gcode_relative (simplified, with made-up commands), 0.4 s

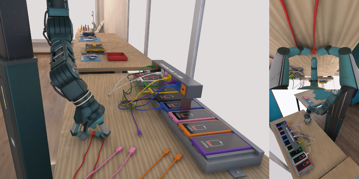R 6 -364 7, 28 30 -91, -33 92 20, 23, tips 0 -19 136, 17 10 136, -17 10 137. Base. Camera -324 -898 412, 65 67 -36, 73 -69 4

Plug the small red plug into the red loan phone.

G91 G1 X0.4 Y1.1 Z-1.4 A0.0 B0.0 C0.0 S19.6
M100 (thumb) 0.0 3.5 0.7
M100 (index) -1.9 -0.8 1.1
M100 (middle) 3.0 -2.4 -0.1
